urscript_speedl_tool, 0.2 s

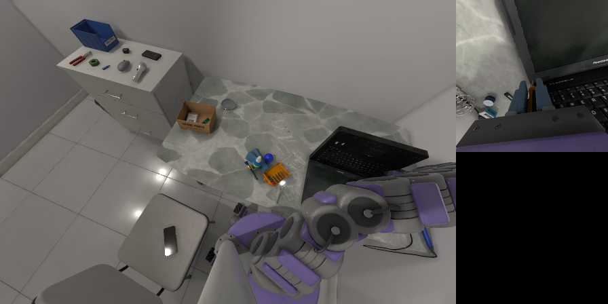R 750 737 204, 8 98 20, -90 -1 45, 19. Base. Camera 796, 0 89 45, 100 0 0

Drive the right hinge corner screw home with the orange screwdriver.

speedl(in_tool([-0.003, 0.013, 0.001, -0.04, -0.03, 1.50]), a=5)
rq_move(255)
set_base([0.000, 0.000, 0.00])
